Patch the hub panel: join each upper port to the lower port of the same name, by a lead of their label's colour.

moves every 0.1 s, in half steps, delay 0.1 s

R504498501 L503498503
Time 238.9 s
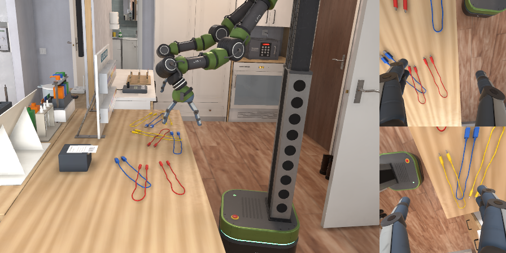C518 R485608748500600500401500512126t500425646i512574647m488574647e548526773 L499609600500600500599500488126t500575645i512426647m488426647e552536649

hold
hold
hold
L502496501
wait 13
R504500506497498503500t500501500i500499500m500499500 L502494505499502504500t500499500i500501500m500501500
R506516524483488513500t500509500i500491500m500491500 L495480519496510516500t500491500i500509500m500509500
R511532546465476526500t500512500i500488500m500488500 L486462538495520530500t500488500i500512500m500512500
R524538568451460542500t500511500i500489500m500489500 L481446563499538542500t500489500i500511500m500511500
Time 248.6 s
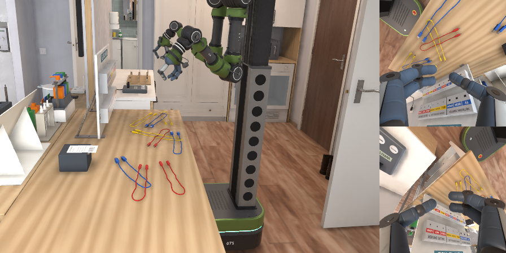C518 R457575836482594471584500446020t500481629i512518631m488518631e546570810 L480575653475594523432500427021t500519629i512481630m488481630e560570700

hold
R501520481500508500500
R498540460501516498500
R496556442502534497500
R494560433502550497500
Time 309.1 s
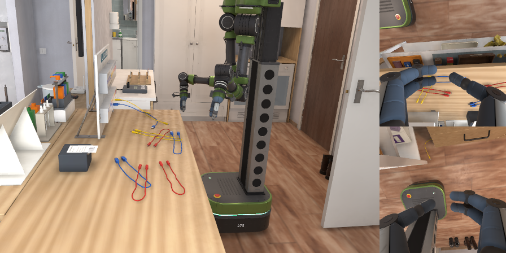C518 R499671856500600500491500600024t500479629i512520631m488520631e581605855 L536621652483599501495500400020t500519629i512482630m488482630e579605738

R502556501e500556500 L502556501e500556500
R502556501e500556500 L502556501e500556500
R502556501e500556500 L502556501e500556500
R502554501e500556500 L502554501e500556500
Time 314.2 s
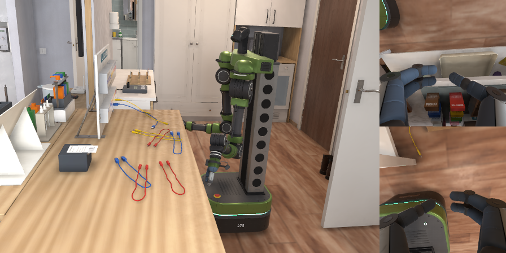C518 R499760856500600500491500600024t500479629i512520631m488520631e582696855 L536710652483598501495500400020t500519629i512482630m488482630e579696738

R502556501e500558500 L502556501e500558500
R502556501e500558500 L502556501e500558500
R502556501e500558500 L502554501e500558500
R500558500e500558500 L502556501e500558500
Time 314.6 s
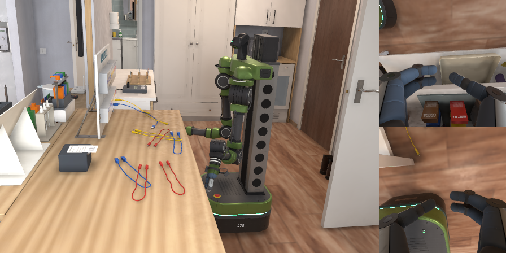C518 R499769856500600500491500600024t500479629i512520631m488520631e581705855 L536719652483599501495500400020t500519629i512482630m488482630e579705738

R500556500e500558500 L500556500e500558500
R500558500e500558500 L500558500e500558500
R500556500e500558500 L500556500e500558500
R502556501e500558500 L502554501e500558500
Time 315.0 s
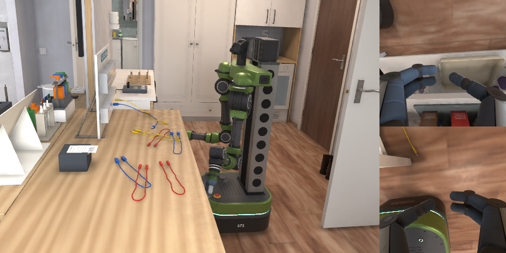C518 R499780856500600500491500600024t500479629i512520631m488520631e581716855 L536730652483599501495500400020t500519629i512482630m488482630e579716738

R502556501e500558500 L502556501e500558500
R502558501e500558500 L502558501e500558500
R500560500e500558500 L502558501e500558500
R500560500e500558500 L502558501e500558500
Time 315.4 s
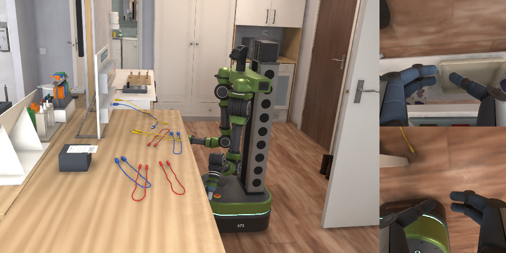C518 R499788856500600500491500600024t500479629i512520631m488520631e582723855 L536738652483599501495500400020t500519629i512482630m488482630e579723738

R500558500e500558500 L500556500e500558500
R500556500e500558500 L500556500e500558500
R500554500e500558500 L500554500e498558499
R500554500e500558500 L502554501e500558500
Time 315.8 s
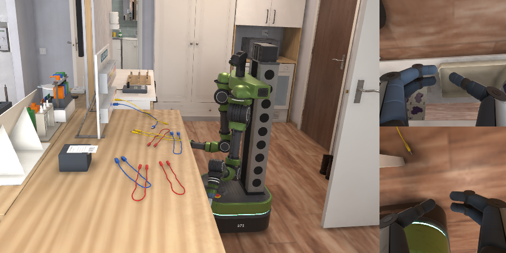C518 R499797856500600500491500600024t500479629i512520631m488520631e581732855 L536747652483599501495500400020t500519629i512482630m488482630e579732738

R500556500e500558500 L502556501e500558500
R502558501e500558500 L502558501e500558500
R502558501e500558500 L500556500e500558500
R502558501e500558500 L500556500e500558500
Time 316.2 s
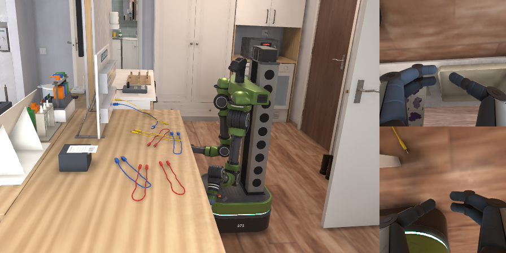C518 R499806856500600500491500600024t500479629i512520631m488520631e581742855 L536756652483599501495500400020t500519629i512482630m488482630e579742738

R500556500e500558500 L500554500e498558499
R500550500e500558500 L502550501e499558497
R500542500e500556500 L502542501e497556493
R500532500e500544500 L502532501e498544496
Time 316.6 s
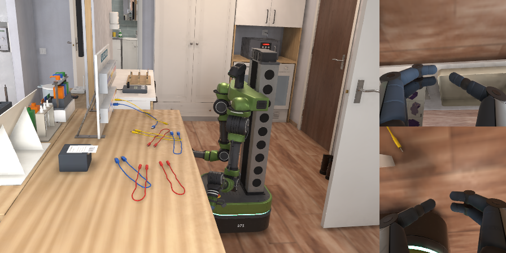C518 R499815856500600500491500600024t500479629i512520631m488520631e581751855 L536765652483599501495500400020t500519629i512482630m488482630e578751738

R500524500e500530500 L500522500e498530496
R500514500 L500512500
hold
hold
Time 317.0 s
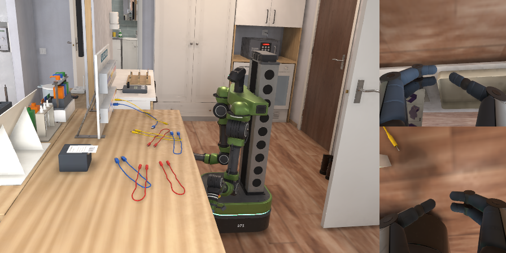C518 R499819856500600500491500600024t500479629i512520631m488520631e582757855 L536769652483599501495500400020t500519629i512482630m488482630e578757737

hold
hold
R483514486
R465528469500498500500
R451540455500496500500
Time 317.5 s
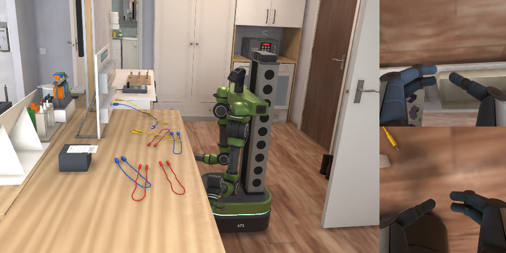C518 R498821855500600500491500600024t500479629i512520631m488520631e580757856 L536770652483598501495500400020t500519629i512482630m488482630e578757738

R444548448501494498500
R439550444501494498500
R437550443502494501500
R436548440502492501500
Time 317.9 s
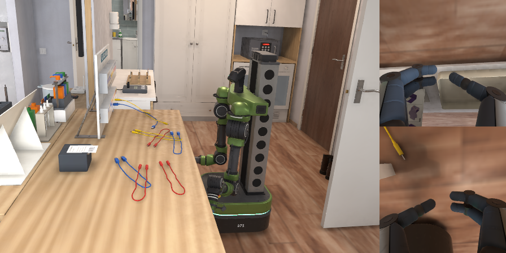C518 R490827848501600501489499599024t500479629i512520631m488520631e572758857 L536770652483599501495500400020t500519629i512482630m488482630e578757738

R436546440502492501500
R436544438500492500500
R436542438500494500500
R438538434500494500500
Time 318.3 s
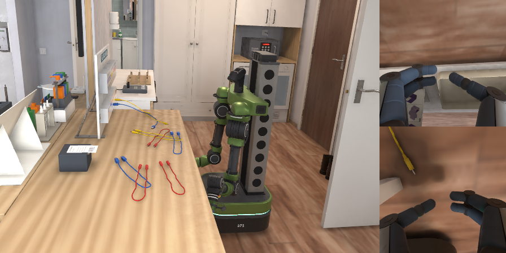C518 R480835839501600503484498599024t500479629i512520631m488520631e560757857 L536770652483599501495500400020t500519629i512482630m488482630e578757738

R440536431
R450534428
R458532426
R472526438
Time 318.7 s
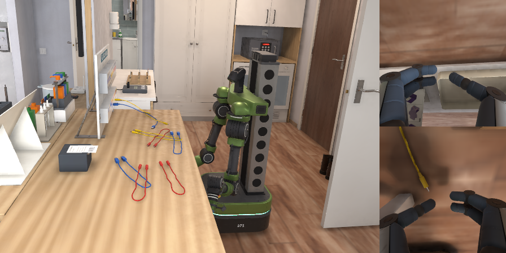C518 R470842826502600503482497598024t500479629i512520631m488520631e544754853 L536770652483599501495500400020t500519629i512482630m488482630e578757738

R485520451
R493514467
R499510480
R498504489
